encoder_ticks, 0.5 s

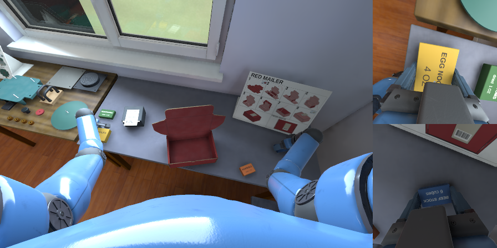R joints 50 20 67 8 -81 -58, 423 -575 18, 17 2 -98, 11 -99 0, 73. L joints 29 32 46 -12 -69 53, 551 532 18, 5 25 -97, 98 -20 0, 85. Torso joints 717. Base. Head -2 59. Camera 98 -3 867, 51 -2 -86, -4 -100 0
2618,2277,2806,2144,1122,1393,73,2383,2414,2574,1909,1262,2646,85,717,0,0,2048,2022,2723

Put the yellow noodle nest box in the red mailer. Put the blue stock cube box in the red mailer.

2618,2274,2825,2144,1106,1395,71,2385,2404,2608,1912,1239,2639,83,717,0,0,2048,2022,2723
